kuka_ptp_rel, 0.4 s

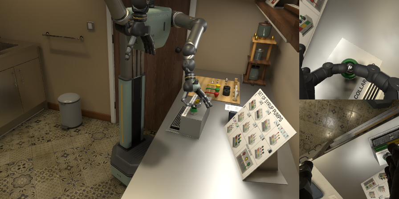R joints -10 140 6 95 -76 48 18, 449 -500 1319, 0 0 -100, 0 100 0, 126, tips 0 -75 145, 23 74 147, 0 74 147, -23 74 147. L joints 94 -19 -117 59 -41 -11 -141, 639 -266 1027, 50 -36 -79, -66 -75 -9, 8, tips 0 15 129, 23 -81 144, 0 -10 131, -23 -79 144. Torso joints 856. Base. Camera 1213 -1284 1626, -59 67 -44, 74 67 3

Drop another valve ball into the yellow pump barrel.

L: PTP_REL {A1 -0.11, A2 0.02, A3 -0.10, A4 0.00, A5 0.12, A6 -0.05, A7 -0.02}
L: GRIP(19.9)
L: SET_thumb({thumb_x 0.0, thumb_y 4.8, thumb_z 0.1})
L: SET_index({index_x 0.0, index_y -12.7, index_z -7.8})
L: SET_middle({middle_x 0.0, middle_y -7.4, middle_z 0.1})
L: SET_ring({ring_x 0.0, ring_y -14.7, ring_z -8.7})
